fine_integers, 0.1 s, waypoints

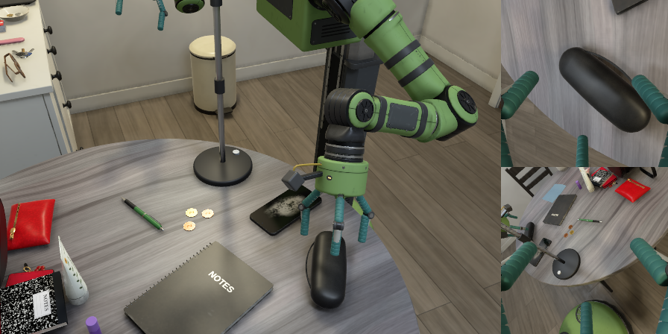R 433 -53 282, 33 82 -47, 93 -36 3, 102. L 271 556 80, 26 43 -87, 51 -82 -25, 102. Camera 606 994 682, -30 -72 -63, -92 38 0
43322,-5267,28216,-18906,-13159,-11537,10193,27137,55571,8045,-26453,-6676,-5267,10200

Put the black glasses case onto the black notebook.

43321,-5267,28211,-18907,-13158,-11535,10197,28171,56768,4545,-26454,-6575,-5240,10200
